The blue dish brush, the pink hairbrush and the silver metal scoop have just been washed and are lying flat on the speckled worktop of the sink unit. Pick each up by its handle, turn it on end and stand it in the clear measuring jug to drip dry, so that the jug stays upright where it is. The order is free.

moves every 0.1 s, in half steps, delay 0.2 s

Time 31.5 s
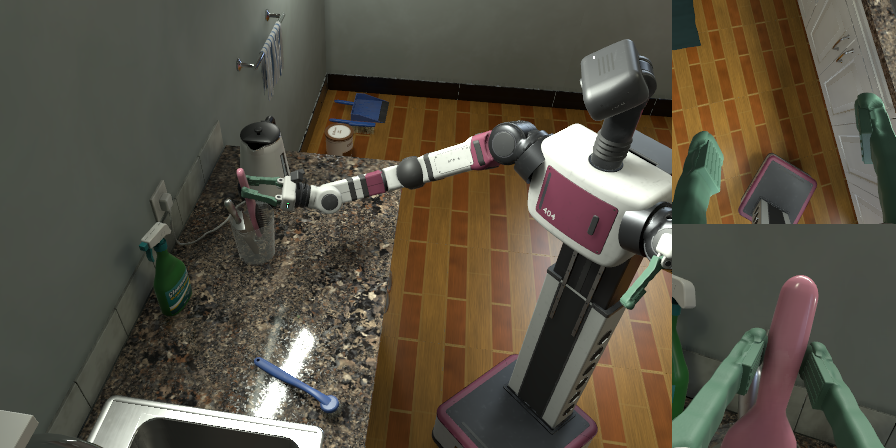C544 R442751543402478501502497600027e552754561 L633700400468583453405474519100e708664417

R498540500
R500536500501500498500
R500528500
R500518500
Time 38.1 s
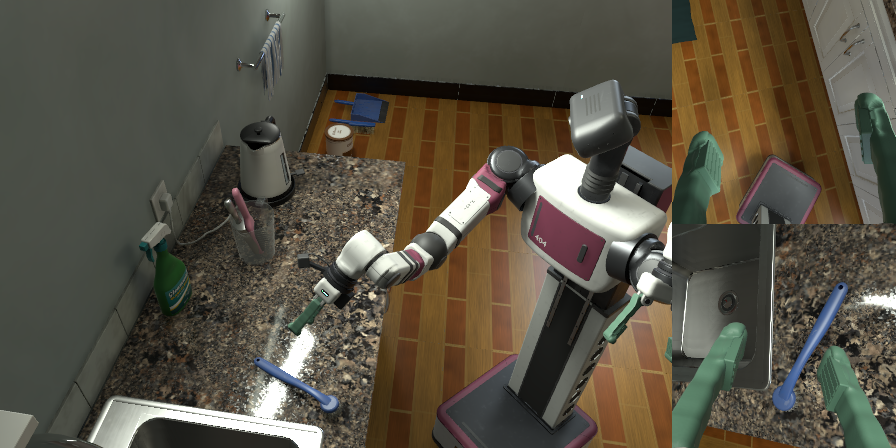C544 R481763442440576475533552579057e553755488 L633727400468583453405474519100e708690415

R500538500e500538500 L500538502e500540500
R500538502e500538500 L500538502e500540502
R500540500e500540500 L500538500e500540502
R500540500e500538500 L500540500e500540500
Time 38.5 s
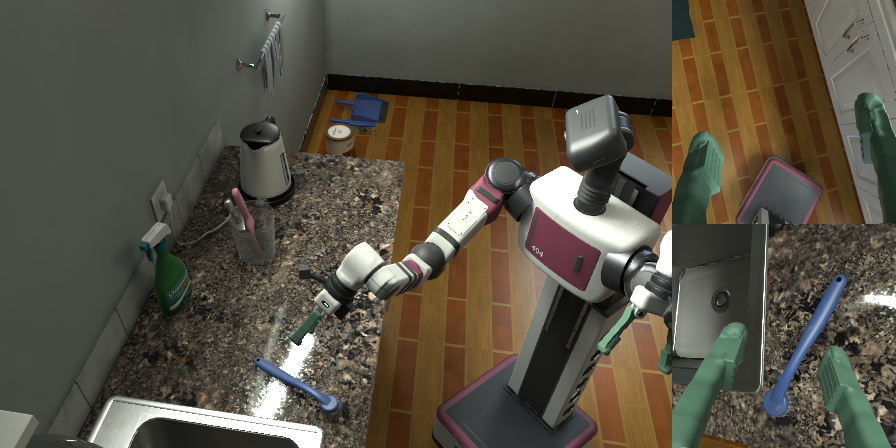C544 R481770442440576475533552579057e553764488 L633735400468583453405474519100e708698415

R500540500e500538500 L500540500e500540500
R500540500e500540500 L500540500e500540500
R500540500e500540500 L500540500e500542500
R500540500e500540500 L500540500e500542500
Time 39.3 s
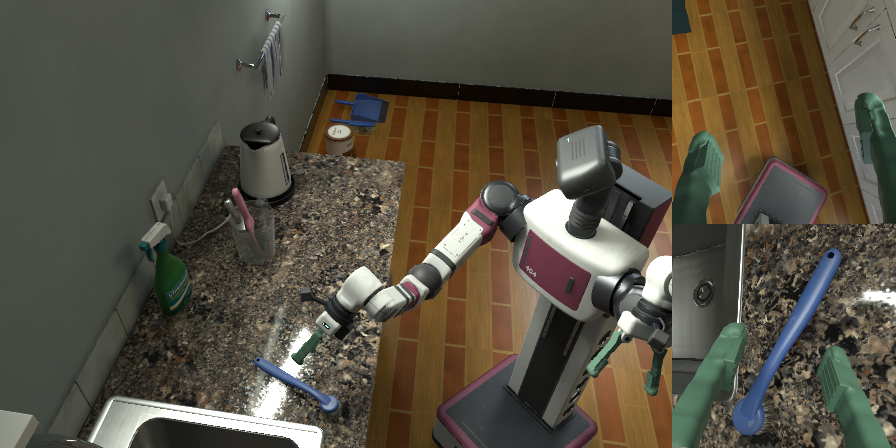C544 R481790442440576475533552579057e553782488 L633754400468583453405474519100e708717415

R500514500e498516499 L500514500e500522508
hold
hold
hold
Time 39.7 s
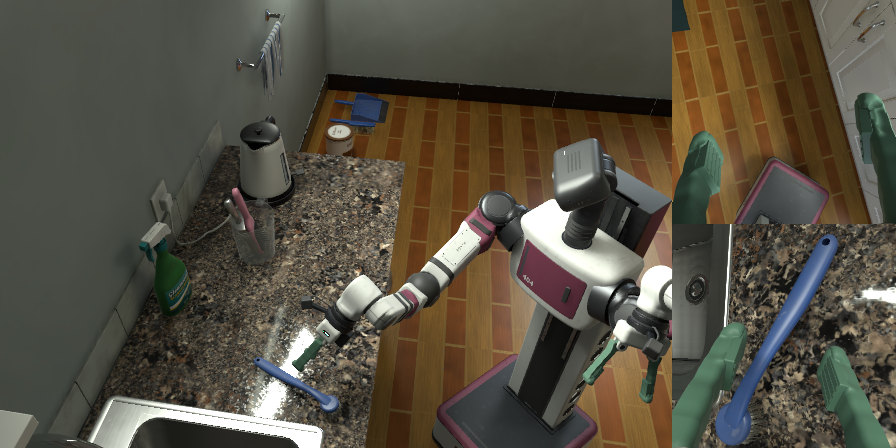C544 R481793442440576475533552579057e553786488 L633758400468583453405474519100e708721417

hold
R496510499
R489518497
R482528492500498500500
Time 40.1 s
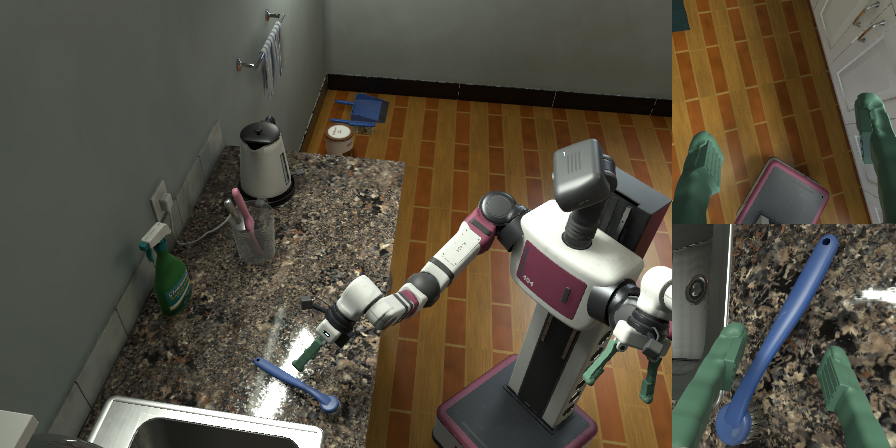C544 R481794442440576475533552579057e553786488 L633758400468583453405474519100e708721417

R477536489500496500500
R474536488
R477530489
R484520494
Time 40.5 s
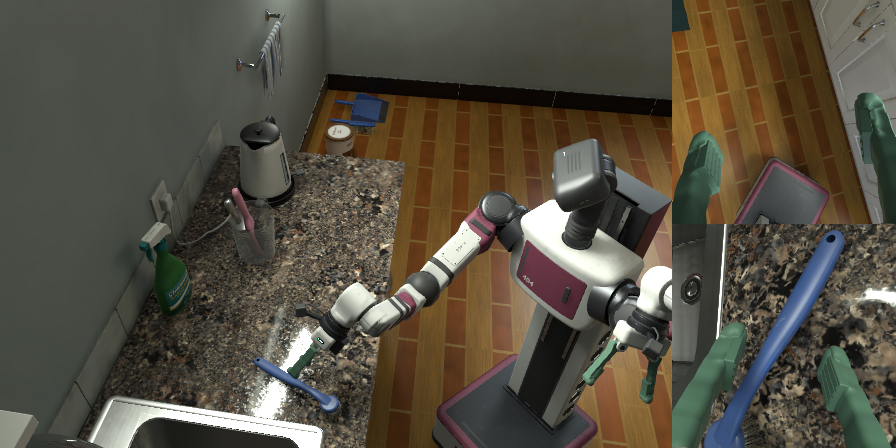C544 R477800440441577474532551580057e552785488 L633758400468583453405474519100e708721417

R491512496
hold
hold
hold
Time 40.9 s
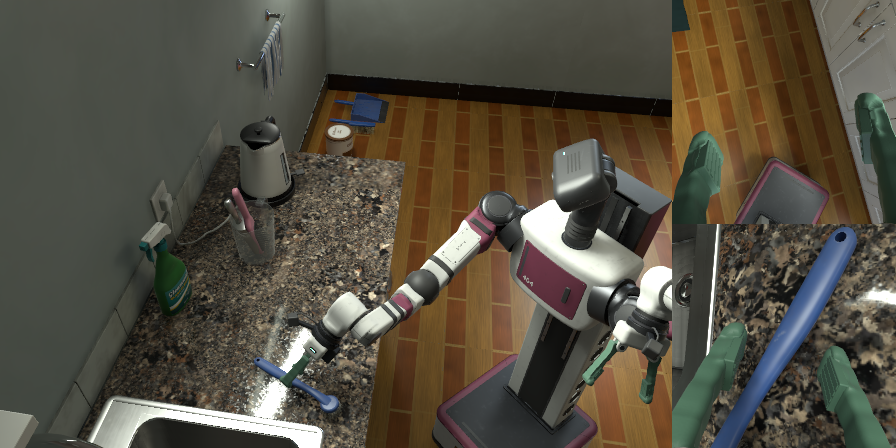C544 R474804439441576474532552580057e552783487 L633758400468582453405474519100e708721417

R498502500500500500475
hold
hold
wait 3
R500500500
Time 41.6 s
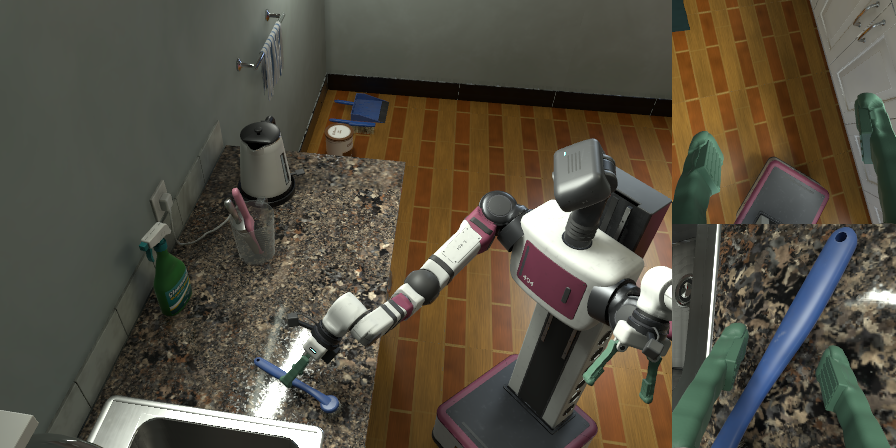C544 R473804439441576474532552579044e552783487 L633758400468583453405474519100e708721417

hold
R498502499
R493510496
R491512496500500500469
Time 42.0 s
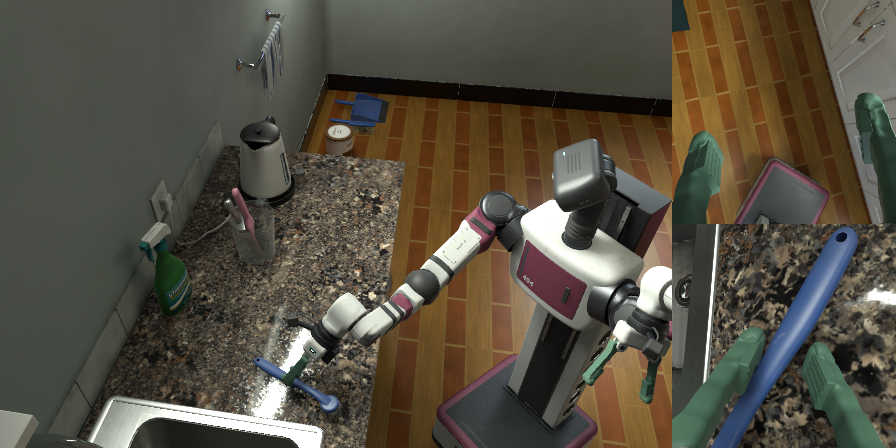C544 R473805439441576474532552579031e552783487 L633758400468583453405474519100e708721417

hold
hold
hold
hold
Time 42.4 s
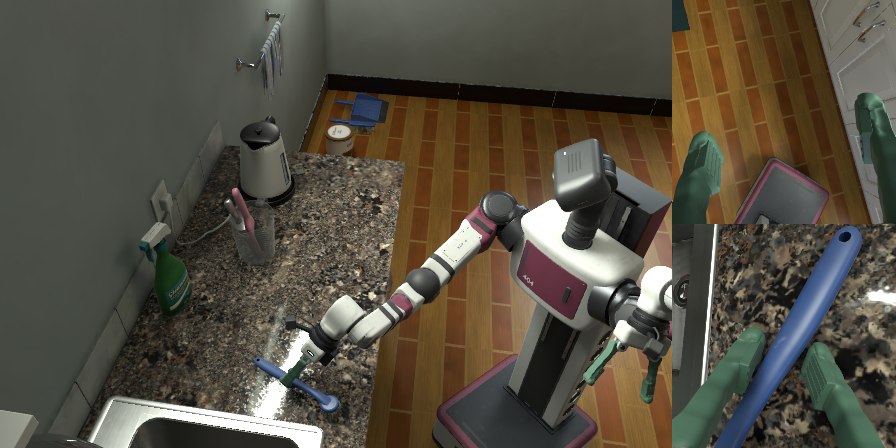C544 R472806438441576474532552580031e552781487 L633758400468582453405474519100e708721417

hold
hold
hold
R500502500
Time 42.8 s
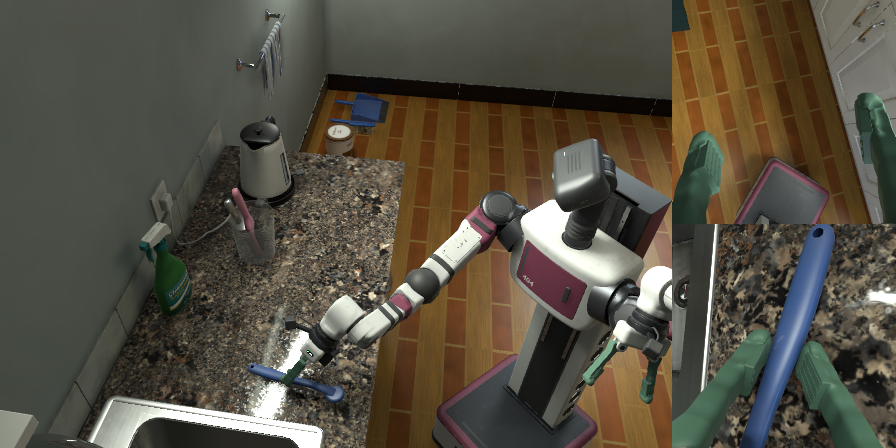C544 R472806438441576474532552579021e552781487 L633758400468583453405474519100e708721417

hold
hold
hold
R502494501
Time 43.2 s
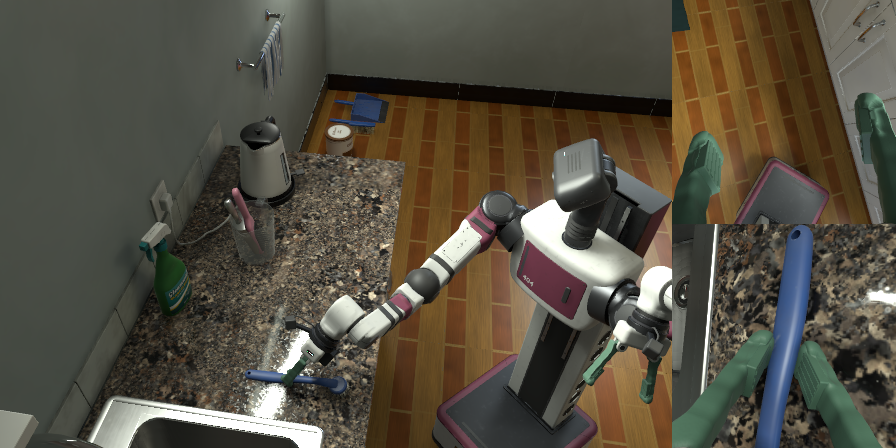C544 R472806438441576474532552579018e552782487 L633758400468583453405474519100e708721417

R505484503
R502464508496504499500
R500448516491512496500
R493436531483522492500
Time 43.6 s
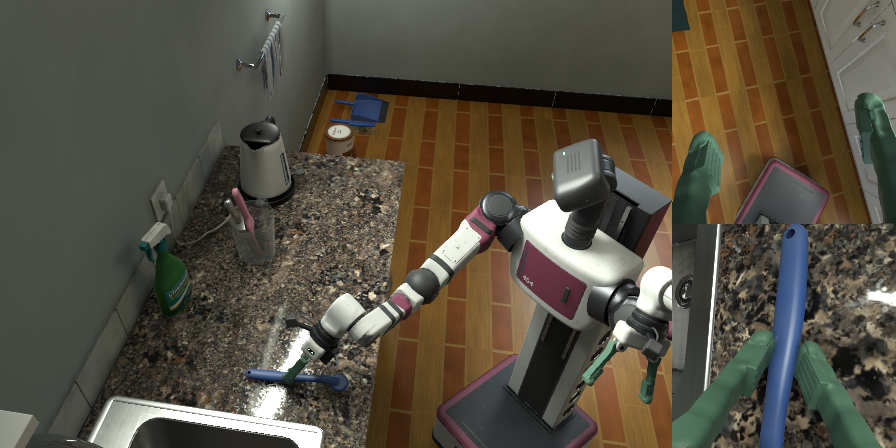C544 R473802439441576474533553578017e551782487 L633758400468583453405474519100e708721417

R482430544476530487500
R472434559470538487500 L500500502
R464438571467546486500
R464444577465550484500
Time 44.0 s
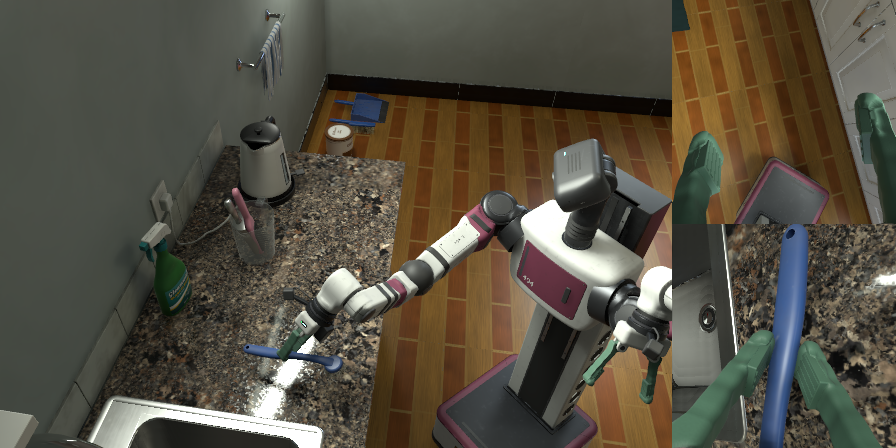C544 R468786451441576474557562554017e546776492 L633758400468583453405474519100e708721417

R466448579465550486500
R468450578466548488500
R474448577466548488500
R479446573465550486500
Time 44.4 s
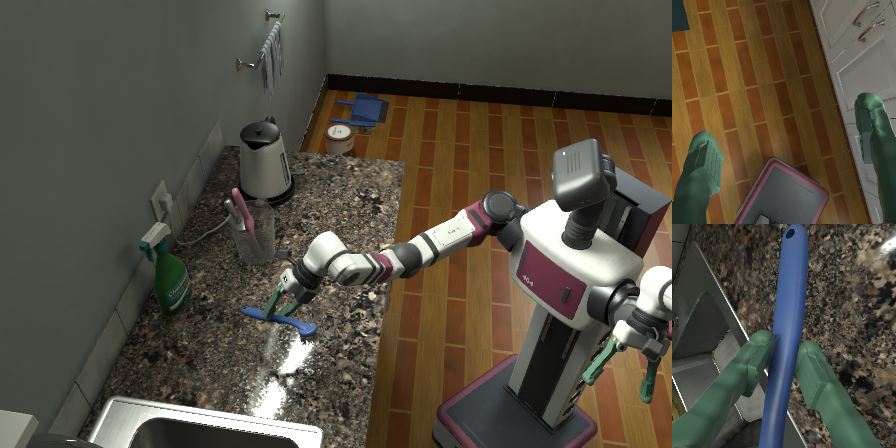C544 R461776466440576476575564516017e540769500 L633758400468583453405474519100e708721417

R482446568464548487500
R487446563462546489500
R493442560460546490500
R494440557458546488500
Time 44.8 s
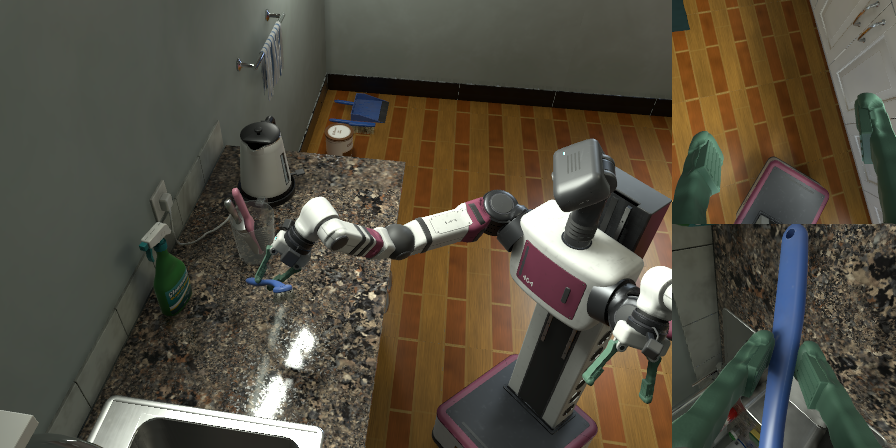C544 R457762483438575477577553464017e536761508 L633758400468583453405474519100e708721417

R496440557458544488500
R497442561458542490500
R496444565456542491500
R491448577457542492500
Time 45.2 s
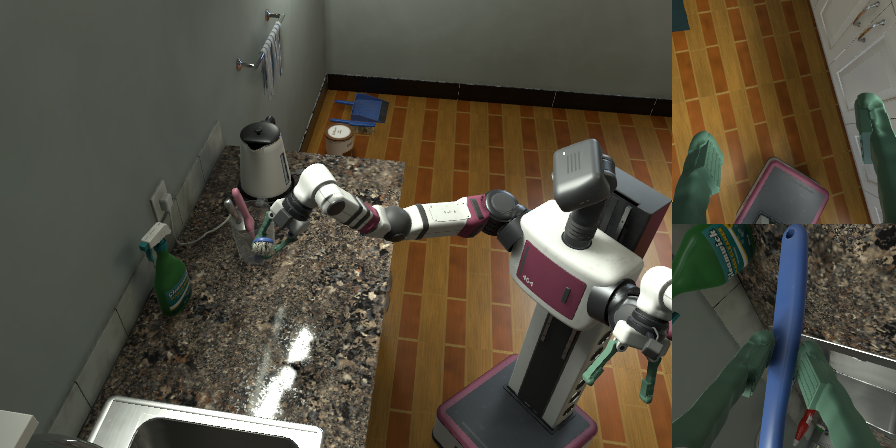C544 R456751494437573475564532430017e535753516 L633758400468583453405474519100e708721417

R485454588459542494500
R481462602465540499500
R478472615469538502500
R477486621476534504500
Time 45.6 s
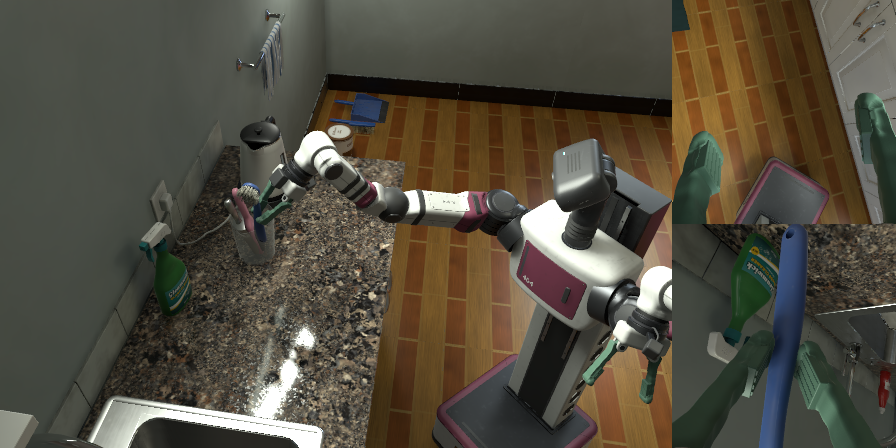C544 R453740517430567474535501407017e534748528 L633758400468583453405474519100e708721417

R478494623485530506500
R480500615493526506500
R485502595498520507500
R492502566500514506500
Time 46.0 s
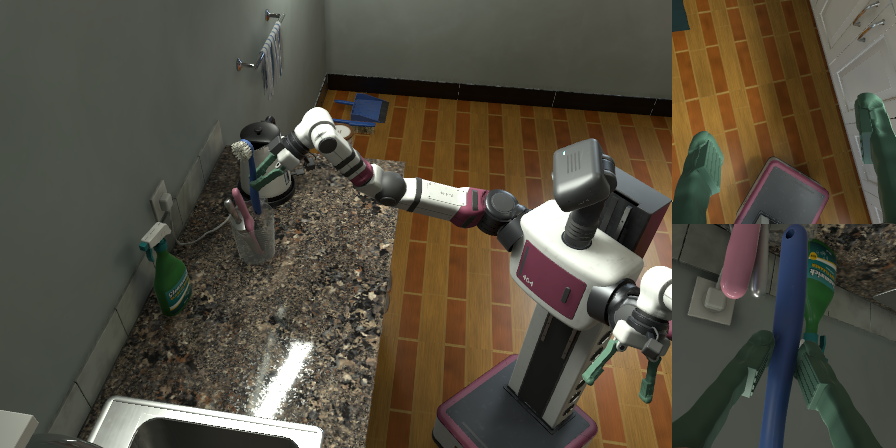C544 R448739541424562482517492402017e534747541 L633758401468583453405474519100e708721417

R496500540501508504500
R499500519500504502500
R499498504
hold
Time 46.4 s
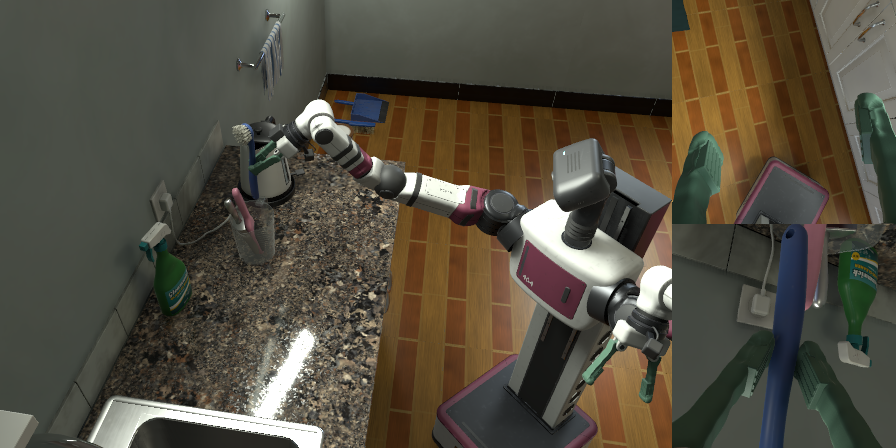C544 R447739551421560487510492401017e535748546 L633758401468583453405474519100e708721417

hold
R502510500500500498500
R502522501
R503542505497500497500
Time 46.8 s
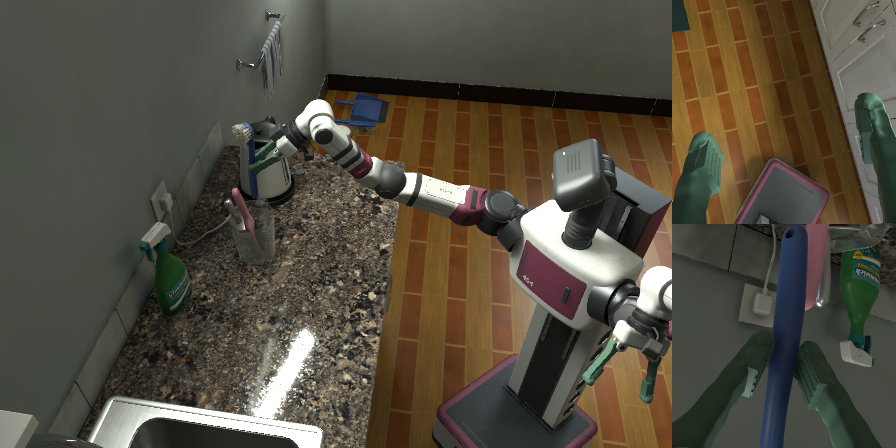C544 R447740551421560487509491401017e534749547 L633758400468583453405474519100e708721417

R504558507494500493500
R502562508494500493500
R503560505495500495500
R505552503
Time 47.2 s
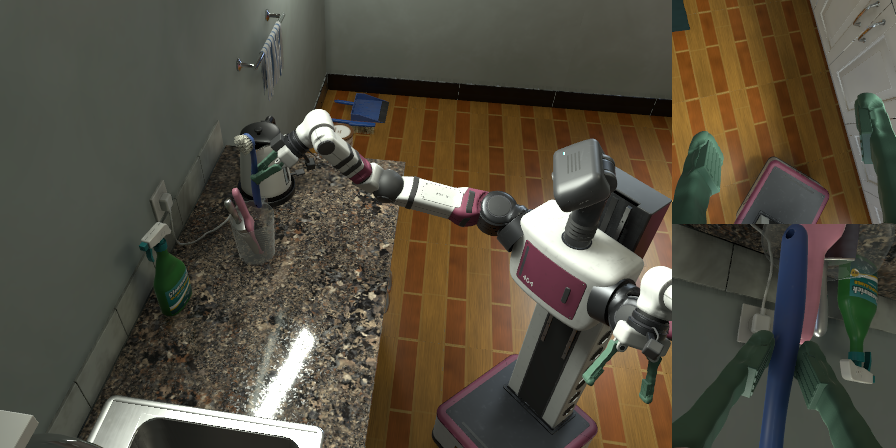C544 R448753552423563486508488401017e535760555 L633758401468583453405474519100e708721417

R502544501500500498500
R502538501500500498500
R502538500500500498500
R500536500
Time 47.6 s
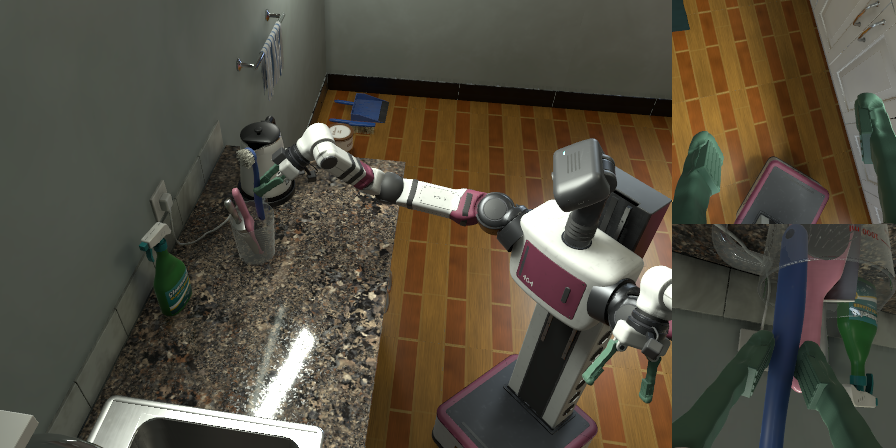C544 R448762553424563486508487401017e537768562 L633758400468583453405474519100e708721417

R500532500500498498500
R500524500
R502514501
R502504500
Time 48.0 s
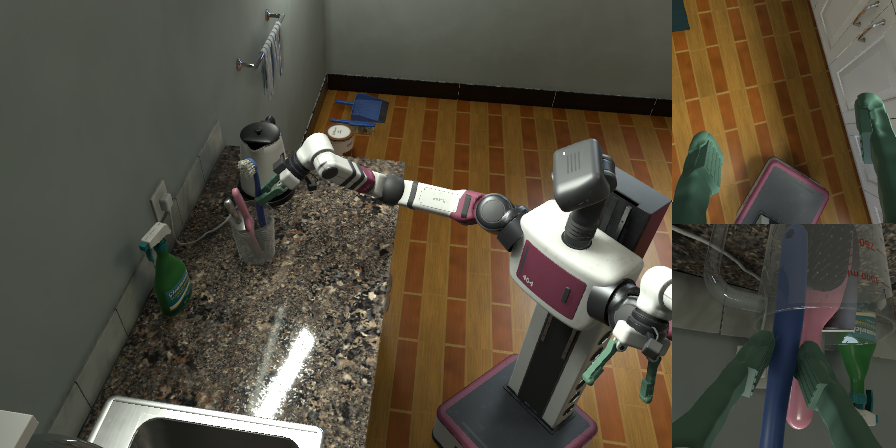C544 R448770553425564485508486401017e539772566 L633758401468583453405474519100e708721417

hold
hold
R500500500
R500500500500502500525
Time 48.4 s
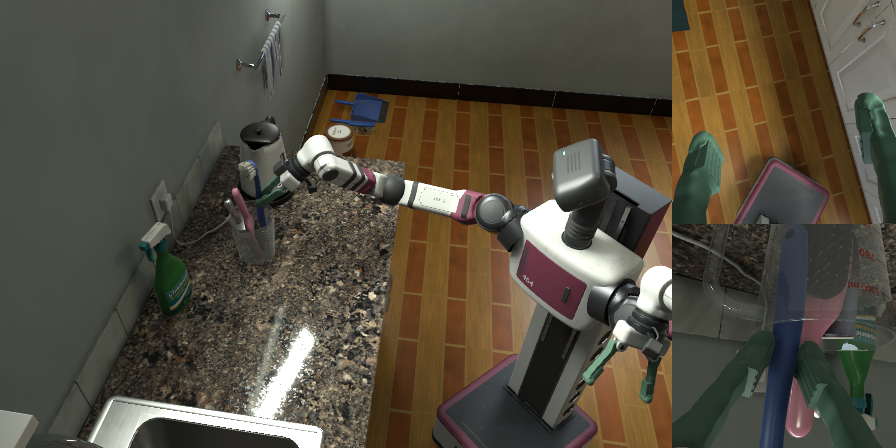C544 R448770553425564485508486401017e539772566 L633758400468583453405474519100e708721417

hold
R500500500500500500500
hold
hold
hold
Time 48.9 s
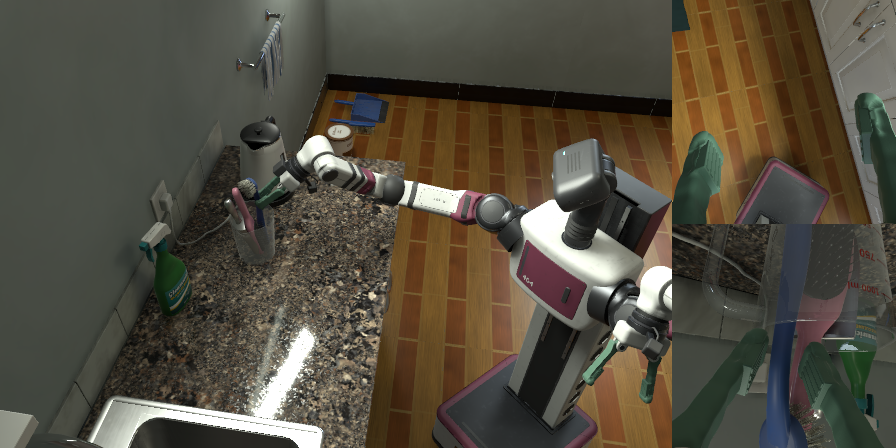C544 R448770553425564485508486401035e539773566 L633758400468583453405474519100e708721417

R502498501
R506494500
R513486501
R522476505
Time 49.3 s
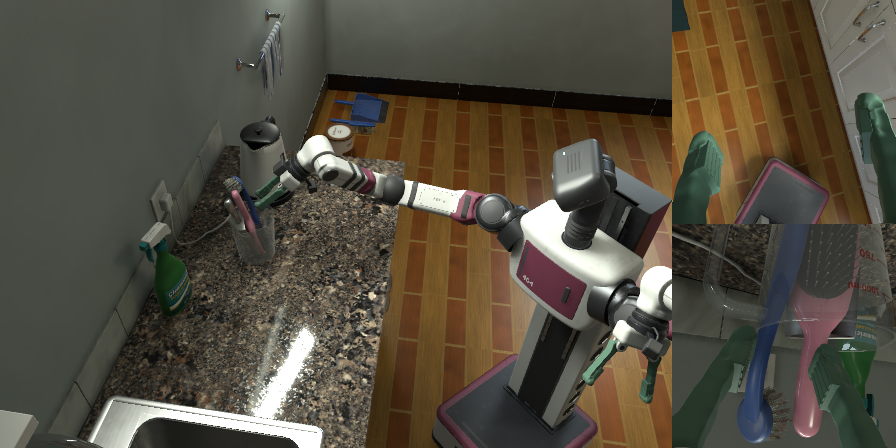C544 R449769553425564485508486401042e539772567 L633758400468583453405474519100e708721417

R533466508
R541456516
R546450525500500500528
R548450533
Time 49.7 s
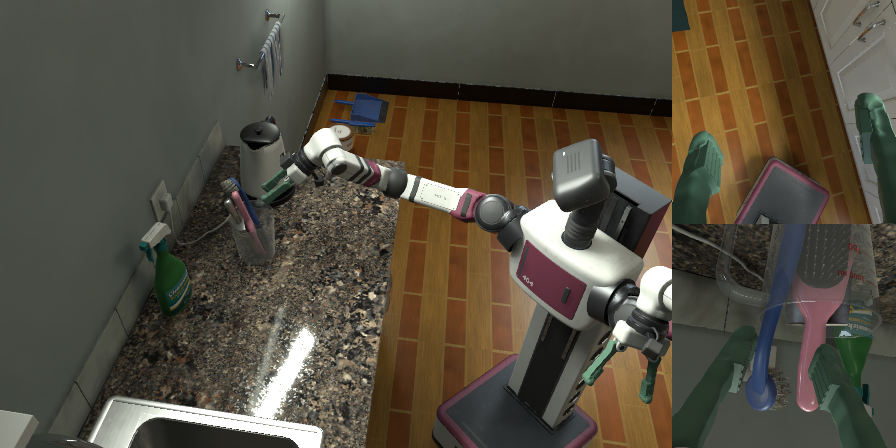C544 R455762555424564486507487401042e543768574 L633758400468583453405474519100e708721417

R545454540500498498500
R538462542
R530470538
R519480526e564416525
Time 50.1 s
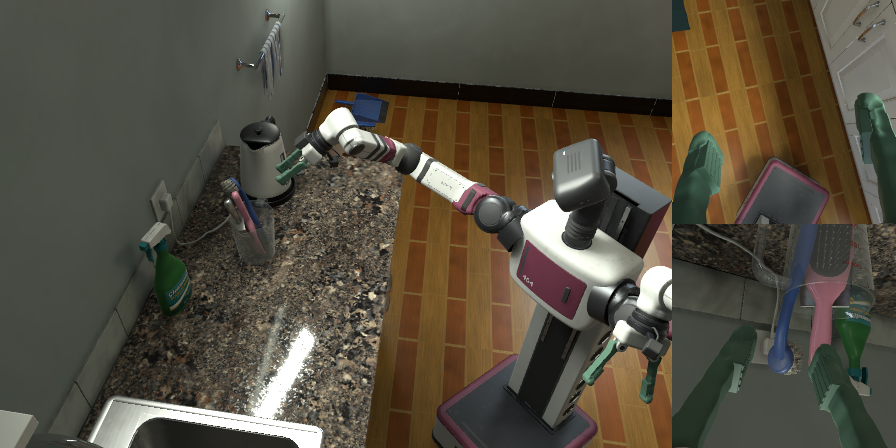C544 R465753563425564486508487401047e554755586 L633758401468583453405474519100e708721417

R511488510e549424506
R504494501e526454497
Re508486498
hold
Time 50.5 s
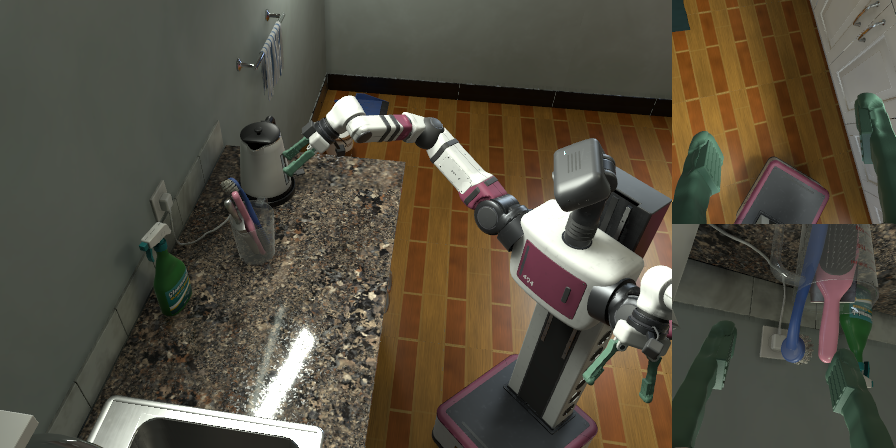C544 R468750567425564485508487401070e564740589 L633758400468583453405474519100e708721417

hold
R500500502
hold
Re496506501
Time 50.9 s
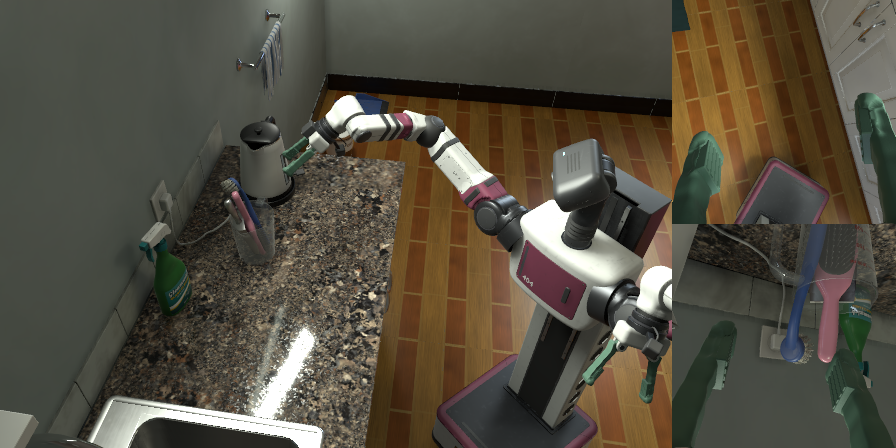C544 R468750567425564485508486401070e564740588 L633758401468583453405474519100e708721417

R500498500
Re496508501
hold
hold
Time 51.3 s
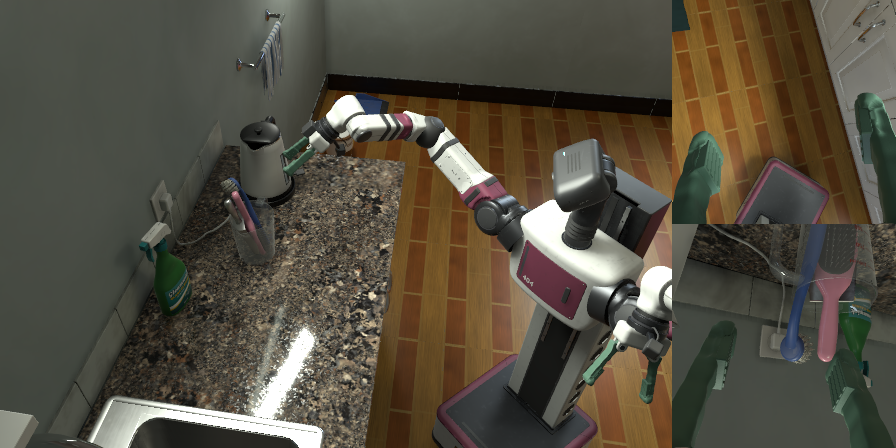C544 R468749567425564485508486401070e564741589 L633758400468583453405474519100e708721417

hold
hold
hold
hold
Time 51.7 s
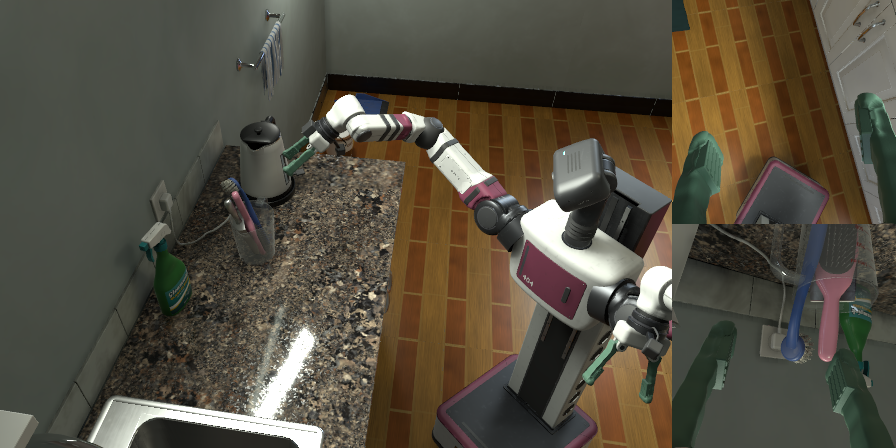C544 R468749567425564485508487401070e564741589 L633758400468583453405474519100e708721417

hold
hold
hold
hold
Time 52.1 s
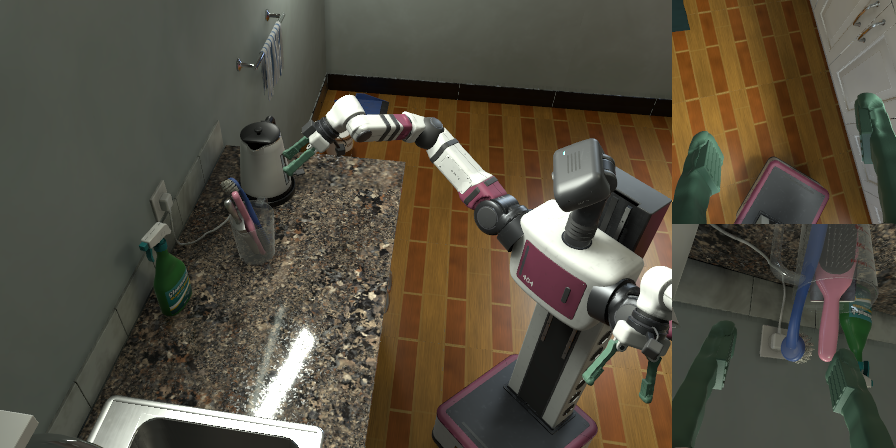C544 R468749567425564485508487401070e564741589 L633758401468583453405474519100e708721417

done
